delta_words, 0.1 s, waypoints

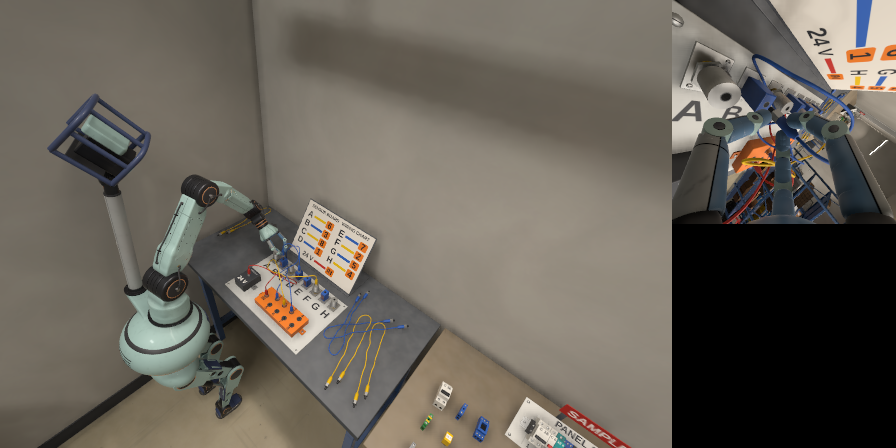R -189 1094 1084, 60 69 -40, 57 -72 -40, 19, tips 0 -25 147, 13 5 146, -13 5 146. Base. Camera 1191, 5 64 77, 100 -7 0

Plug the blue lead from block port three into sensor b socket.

R left 1 down 8 away 2 tipaway 0 close 16i491499496m509499496 B500500500
